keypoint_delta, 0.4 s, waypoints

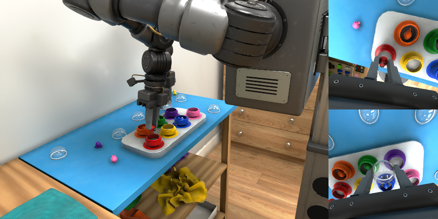R -21 379 976, 1 100 0, 57 0 82, 53. L -64 378 780, -14 99 -9, 58 16 80, 21. Base. Camera 475, -2 39 92, 100 6 0

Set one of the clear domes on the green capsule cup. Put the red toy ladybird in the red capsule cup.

R500500500502499504497500496 L499504501499500493505501500 B500500500
